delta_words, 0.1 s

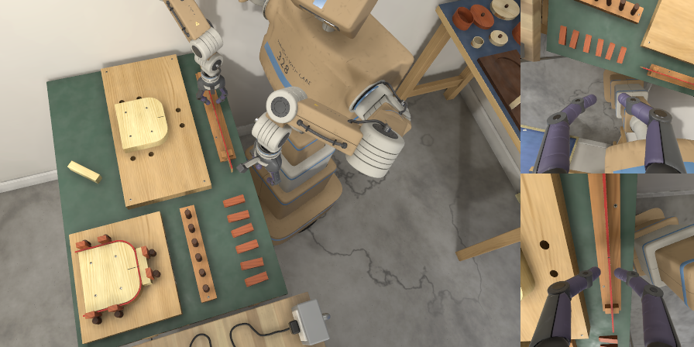R -97 1227 789, 0 100 0, 98 0 19, 20, tips 0 -18 146, 0 18 146. L 72 994 416, 0 100 0, -59 0 81, 32, tips 0 25 146, 0 -24 147. Base. Camera 1327, 6 92 38, 100 -6 0

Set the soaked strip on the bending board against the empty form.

R right 2 down 21 away 6 ccw 5 open 1t500500500i500500500 L right 0 open 1t500501500i500500501 B500500500
